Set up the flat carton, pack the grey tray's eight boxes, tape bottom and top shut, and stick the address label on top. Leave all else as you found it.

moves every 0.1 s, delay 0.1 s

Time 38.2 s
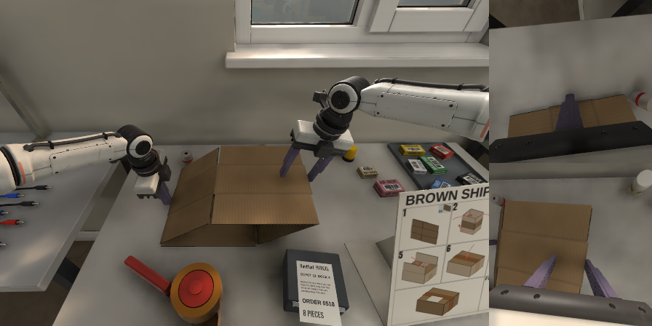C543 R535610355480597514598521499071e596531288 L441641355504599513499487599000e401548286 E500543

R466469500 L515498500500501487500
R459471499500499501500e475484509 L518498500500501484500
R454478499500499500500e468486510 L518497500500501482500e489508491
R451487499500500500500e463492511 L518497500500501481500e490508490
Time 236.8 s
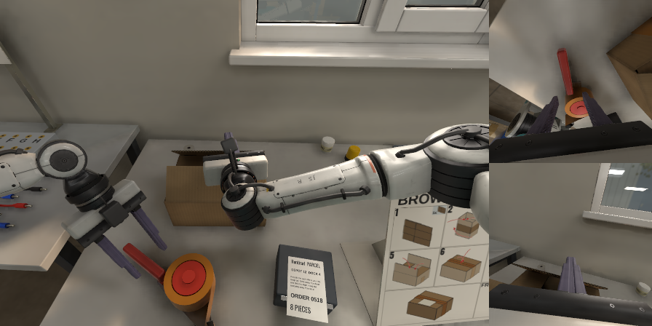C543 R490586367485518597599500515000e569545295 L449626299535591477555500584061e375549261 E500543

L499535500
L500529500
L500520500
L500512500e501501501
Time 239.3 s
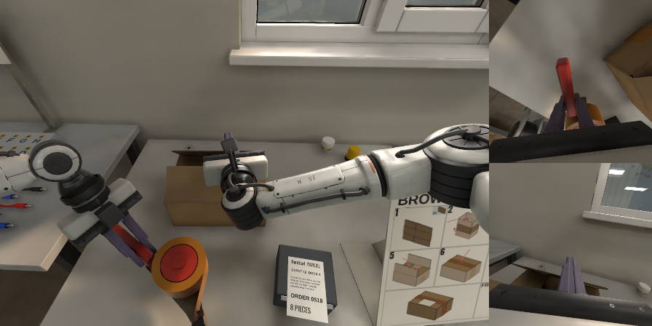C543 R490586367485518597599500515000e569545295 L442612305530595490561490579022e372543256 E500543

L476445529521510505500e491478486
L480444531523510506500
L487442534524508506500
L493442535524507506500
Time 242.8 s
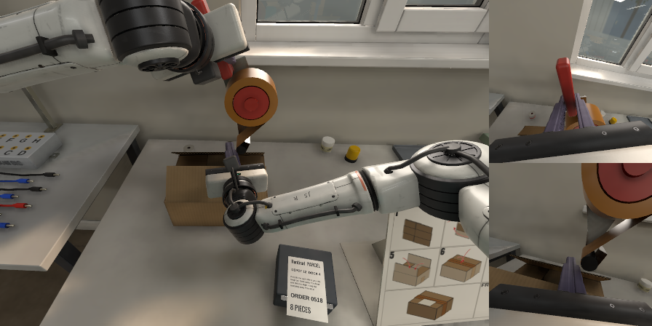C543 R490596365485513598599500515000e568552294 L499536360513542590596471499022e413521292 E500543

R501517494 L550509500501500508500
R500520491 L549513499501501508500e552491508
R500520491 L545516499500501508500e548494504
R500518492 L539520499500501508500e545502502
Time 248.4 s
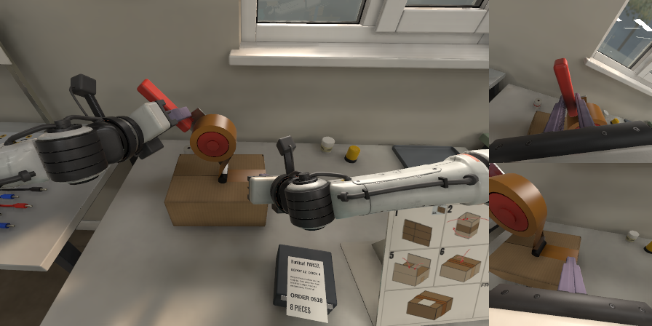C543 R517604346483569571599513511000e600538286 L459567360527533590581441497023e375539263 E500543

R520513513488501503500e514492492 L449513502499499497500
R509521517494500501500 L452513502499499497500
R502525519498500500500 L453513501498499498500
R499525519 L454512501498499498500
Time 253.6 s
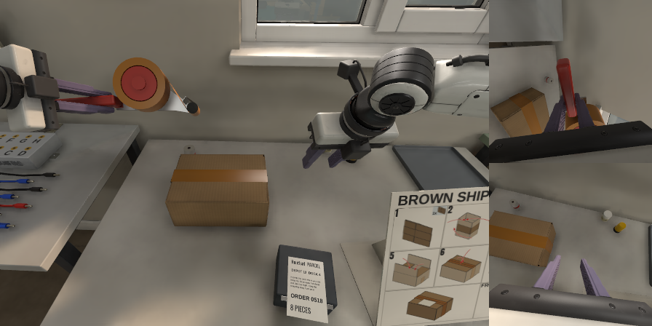C543 R545585339495591542600502508050e613519273 L425560364534558574481427566022e367534248 E500543

R513487485494498497500e505491492 L517498498482486478500
R513487485493498497500 L519496498482486479500
R514487485493499498500 L519497497481485481500
R514487485494500498500 L519496497481484482500
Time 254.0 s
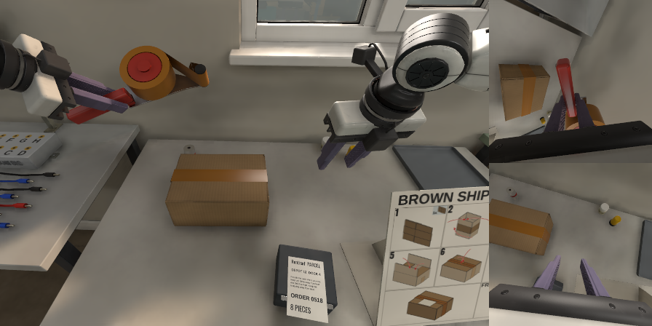C543 R550579332498594533600499510050e616515270 L433560363537568563447459574022e372532257 E500543

R513488484494499498500 L520497496481484483500
R512488483494499498500 L520497495480483484500e514490521
R512488484494500499500 L519497495480481486500e516487522
R513488484494500499500 L519497495481480488500e517486521
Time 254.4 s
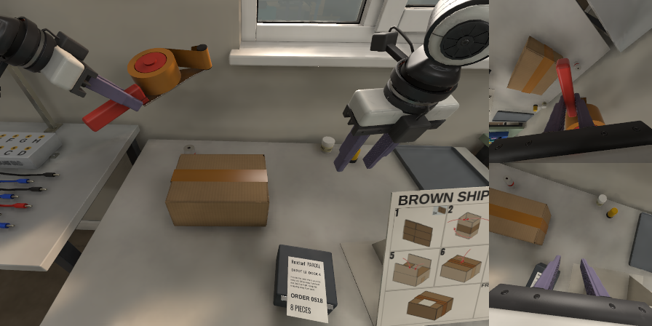C543 R557573324499597524599498511050e618514266 L442559361537580548420501559022e378528266 E500543

R513488484494500499500 L518498495482479490500
R512488483493500499500 L517499495483478492500
R512488483493500500500 L515500495483477494500
R512488483494500500500 L515500495483476496500
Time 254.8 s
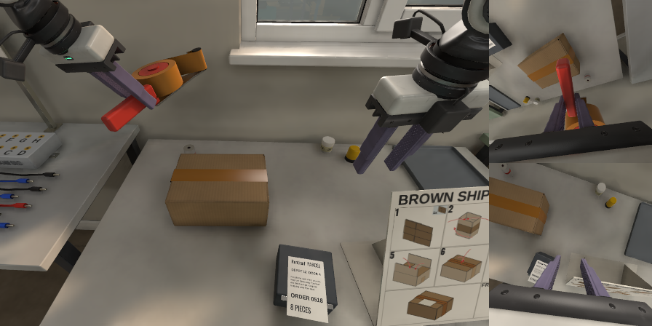C543 R561568318500599515599498511050e621513262 L449559359531588537407521529022e387522275 E500543

R512488482494501499500 L514501495485475498500
R512489482494501499500 L513503495486474499500
R511488483494501500500e505496491 L511504496488473500500
R511489483494501500500e504495491 L511505496489472502500
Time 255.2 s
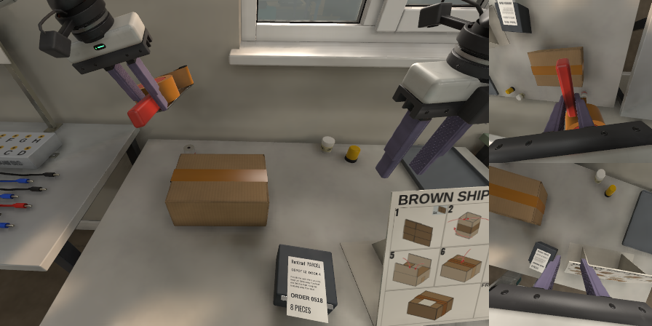C543 R567562309500600506599499510050e623512259 L455561356517596524405523478022e397518282 E500543

R510490484495501500500 L510506496490472504500
R509491486495500500500 L509508496492472505500e528489514
R506494491 L508509496494471507500e528489512
R503497495498500500500 L507510495495471508500
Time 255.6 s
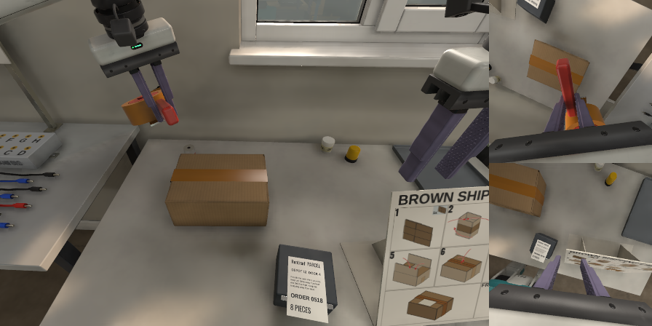C543 R570559304500600500600500510050e624511256 L459566354500599514423509437022e410514288 E500543

L507512495497471508500
L507514495498471509500
L507516493498471510500
L507518492500471511500
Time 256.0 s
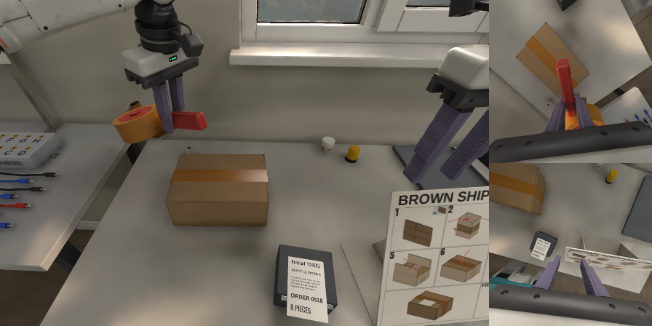C543 R570559304500600499600500510050e624511256 L462573352482598505459497409022e422514292 E500543

L507519492502471512500e531505508
L508521491502471512500e532507506
L508523488503472512500e532510507
L507523488504474513500e530514505
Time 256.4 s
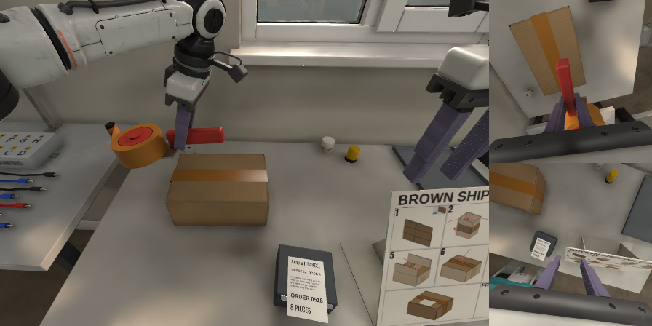C543 R570559304500600499600500510050e624511256 L465582348467594497497496400022e435518295 E500543

L505519490503480510500e524512503
L504513493502487507500e517508501
L502505496501494504500e509503500
L500500498
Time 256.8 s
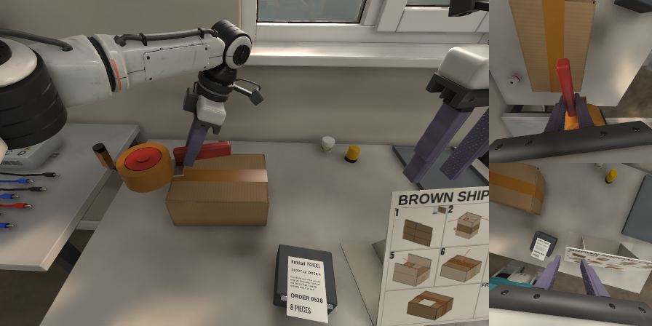C543 R570559304500600499600500510050e624511256 L467588345458591492520501402022e442522296 E500543

hold
hold
L500499500499499501500 B499500500
B491500495
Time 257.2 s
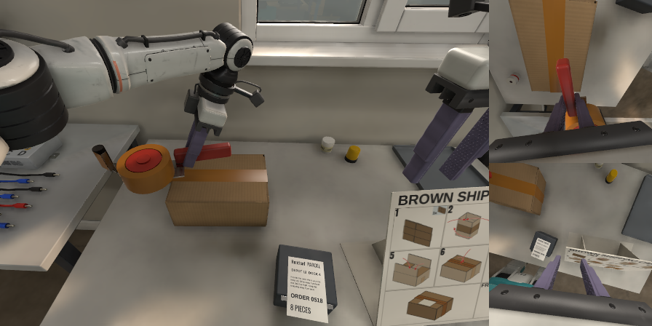C543 R570559304500600499600500510050e624511256 L467588345459591492520501402022e443522296 E500543

R500500499 L500498499499500502500 B476500488
B461501480
B451501475
L500497498 B448501474
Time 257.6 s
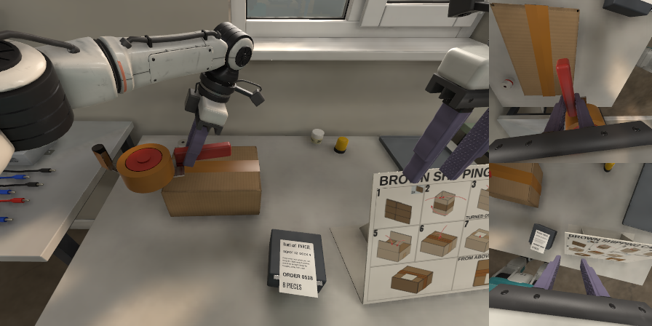C543 R570559304500600499600500510050e624511256 L467588345458590491520500402022e443522296 E500543

L500499500 B453501476
B464501481
L499500500 B479500489
hold
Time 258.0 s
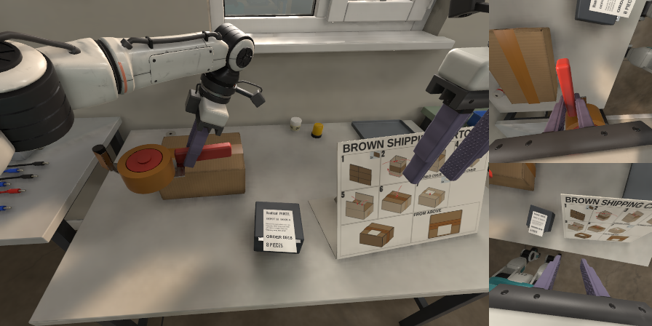C543 R570559304500600500600500510050e624511257 L467588345458590492520501402022e443522297 E500543

hold
hold
hold
hold
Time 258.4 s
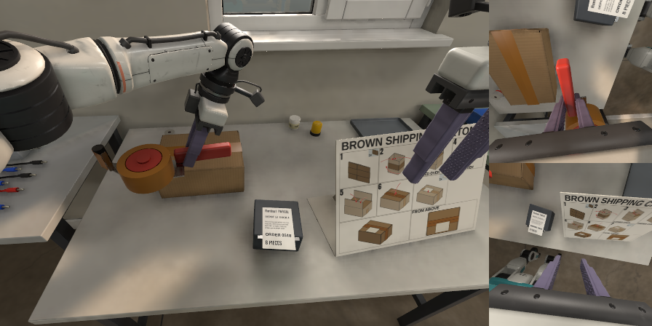C543 R570559304500600499600500510050e624511256 L467588345458590492520500402022e443522296 E500543

hold
hold
hold
hold
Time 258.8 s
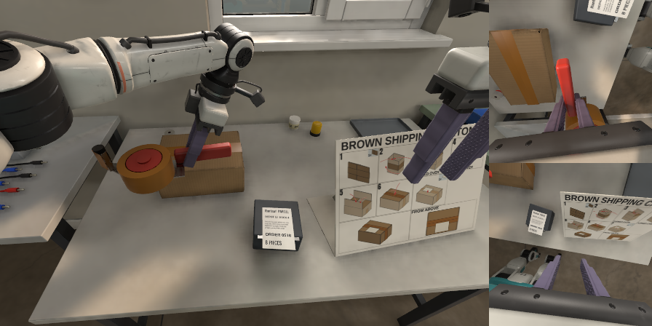C543 R570559304500600499600500510050e624511256 L467588345458590492520500402022e443522296 E500543

L500508499
L500519499
L500533499500500501500
L500543499501500502500
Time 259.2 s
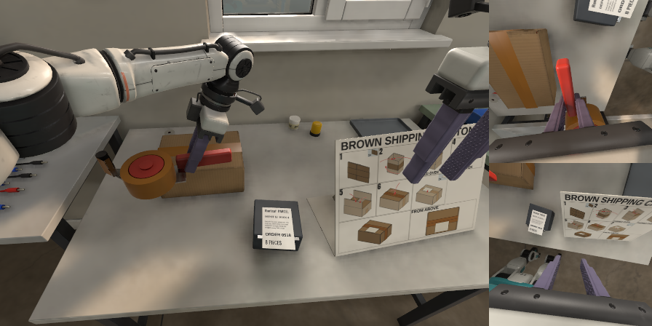C543 R570559304500600499600500510050e624511256 L467597345458590492520501402022e443527297 E500543

L500550498501500502500
L500551497501500501500e502525499
L499549498e503523499
Re500501500 L499545499e508524497
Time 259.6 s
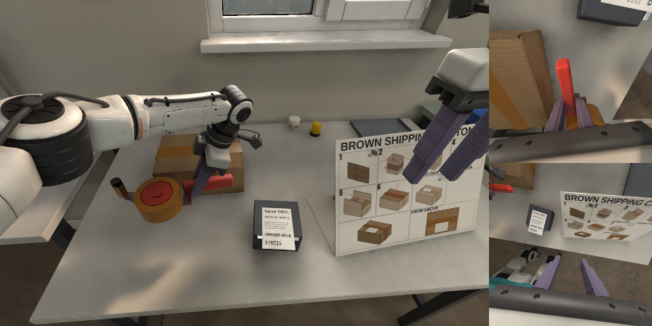C543 R570559304500600499600500510050e624511256 L467619344458590494520503402022e444538297 E500543

L500537499e510523496
L501529499e511517496
L500523499500500502500e509515496
L500515500e507510496
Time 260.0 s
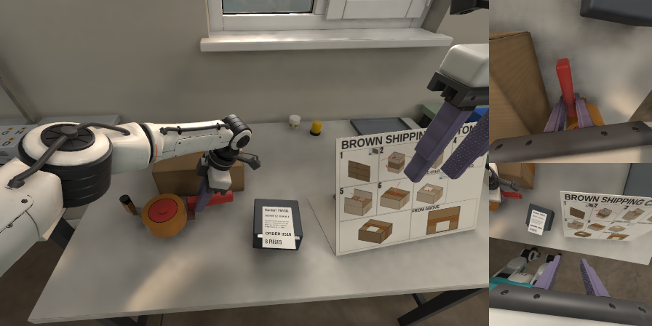C543 R570558304500600499600500510050e624511256 L466633344457590494520503402022e447546296 E500543

L501510499e506507497
Re501498500 L500507500500500500526e503504497
hold
hold
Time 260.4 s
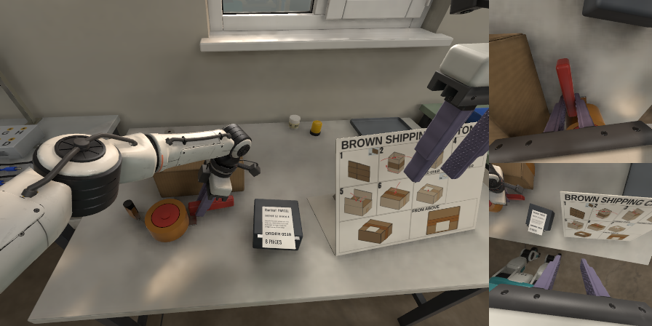C543 R570559304500600499600500510050e624511256 L467638344458591494520503402022e448549295 E500543

hold
hold
hold
hold
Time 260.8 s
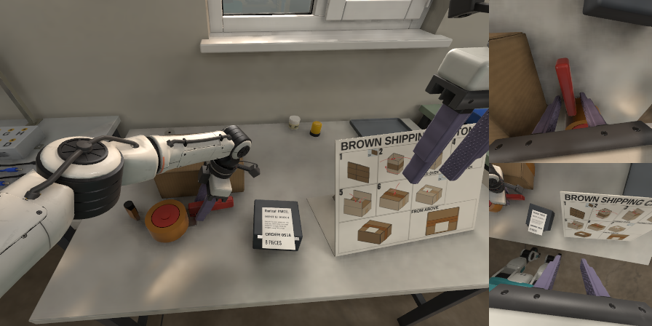C543 R570559304500600499600500510050e624511256 L466637344457590494520503402048e449549295 E500543

hold
hold
hold
L501500500
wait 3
L500495501
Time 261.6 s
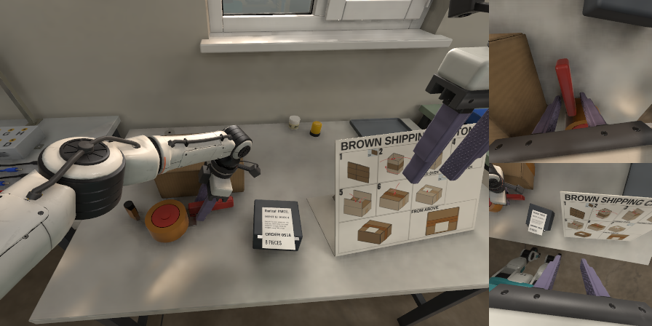C543 R570559304500600499600500510050e624511256 L467637344457590494520503402048e449550295 E500543

L499487501
L498474501
L499465500500501500500
L506462497499506500500
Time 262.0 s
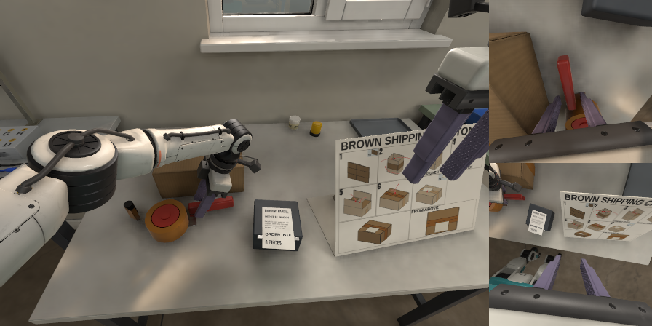C543 R570559304500600499600500510050e624511256 L466629344457590494520503402048e445543296 E500543

L513465494497512500500e497474502
L522472490495520501500e504478500
L528479487494527501503
L529484485494530501500
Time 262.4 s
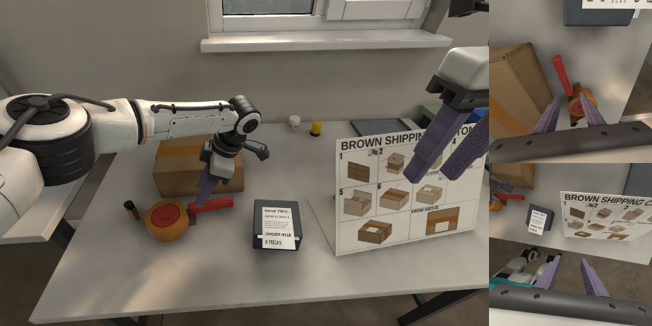C543 R570559304500600499600500510050e624511256 L475615340456590502490497401048e445534297 E500543

L527485486495530501504
L525486486495530500500
L522487487495530500500e499485499
L520488488495530500500
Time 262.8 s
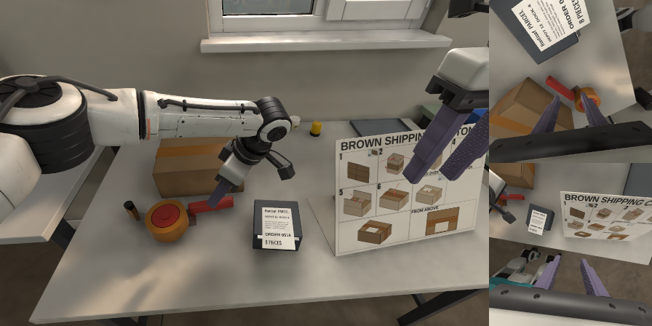C543 R570559304500600499600500510050e624511256 L485609334459590514451491413052e446528297 E500543

L518488488496530501500
L516489489497530501500
L515490490497530500503
L513491490497530501500e490487498
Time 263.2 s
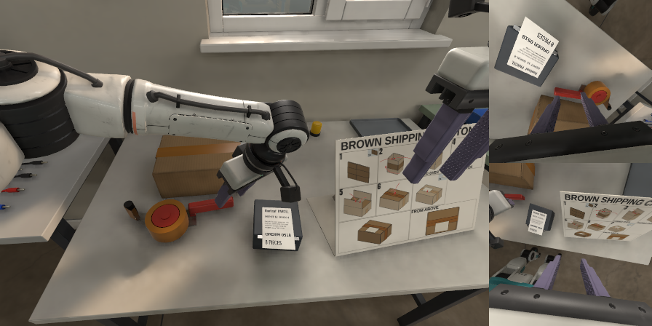C543 R570559304500600499600500510050e624511256 L494603329469591528415486450052e443523296 E500543

L511492491498530501504
L510493492499530501500
L509494493500530501506
L507495493501530501500
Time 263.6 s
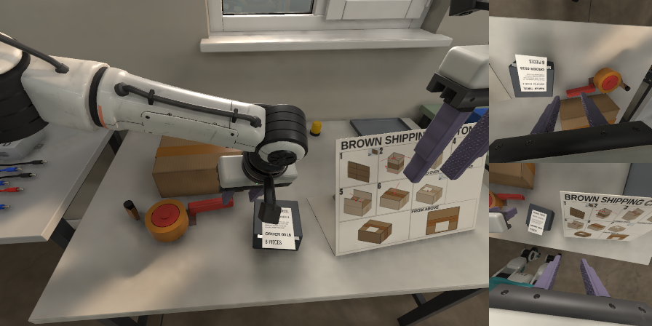C543 R570559304500600499600500510050e624511256 L498600326481591537402484488053e437519296 E500543

L506495494502530501500e481492497
L506497496503530501500e481493497
L505498496504530502500e480493496
L504499496506530502500
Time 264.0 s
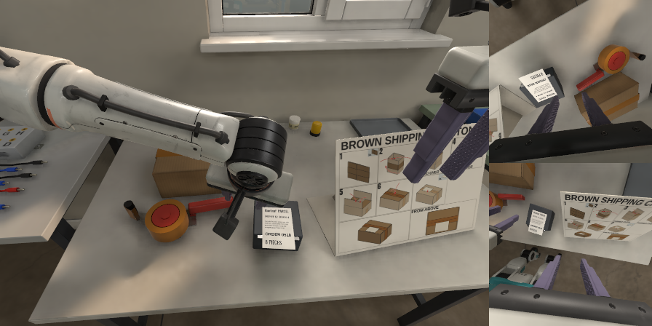C543 R570559304500600499600500510050e624511256 L501599323499589545407482533058e429516294 E500543

L504500497508529501500
L503501498509528501500
L503502497511528502500
L503503496513528502500
